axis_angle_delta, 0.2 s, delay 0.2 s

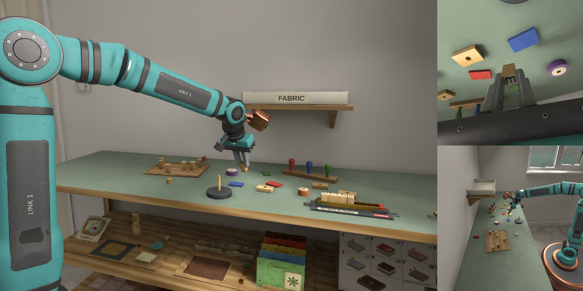R 610 -382 895, 42 -15 -90, 34 94 0, 19. Base. Camera -366 -519 1163, 95 22 -20, 23 -97 -1

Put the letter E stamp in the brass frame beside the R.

position: -4.6 -13.9 1.5; rotation: 0.41 0.19 -0.90 24.0; gripper: 0.0
base: 0.0 0.0 0.0
